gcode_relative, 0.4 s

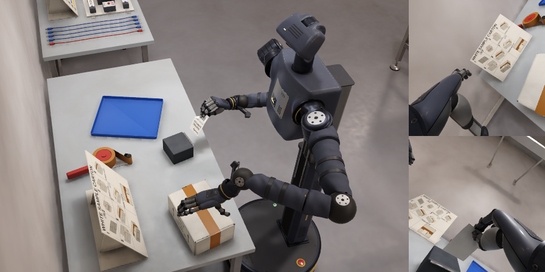R 336 -302 195, 88 22 -42, 41 10 91, 0, tips 16 49 121, 21 56 126, 6 57 126, -12 48 119, -28 52 109. L 511 342 341, 15 14 -98, -95 29 -10, 96, tips 15 36 106, 21 -130 107, 4 -130 108, -12 -131 104, -30 -124 85. Base. Camera 758 1208 1648, -19 -68 -71, -97 25 2

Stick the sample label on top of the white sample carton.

T1 G91 G1 X4.8 Y5.7 Z9.0 A0.0 B0.0 C2.5 S0.0
T1 M100 (thumb) 0.2 -1.1 1.1
T1 M100 (middle) 0.0 -1.0 -1.3
T2 G91 G1 X-2.5 Y-2.6 Z-3.1 A-0.2 B0.1 C0.0 S96.0
